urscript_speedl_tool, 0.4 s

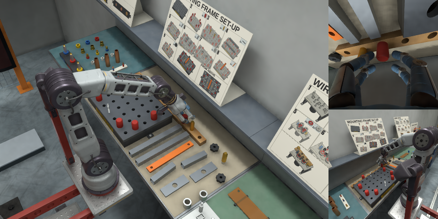R 106 1093 988, 50 85 19, -35 0 94, 38, tips 18 -27 147, 18 27 146, -18 27 147, -18 -27 146. Base. Camera 1161, 0 73 68, 100 0 0

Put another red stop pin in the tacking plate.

speedl(in_tool([0.000, 0.000, 0.000, 0.00, 0.00, 0.00]), a=5)
rq_move(212)
set_thumb([0.000, 0.026, 0.002])
set_index([0.000, -0.024, 0.001])
set_middle([0.000, -0.028, 0.000])
set_ring([0.000, 0.025, 0.000])
set_base([0.000, 0.000, 0.000])
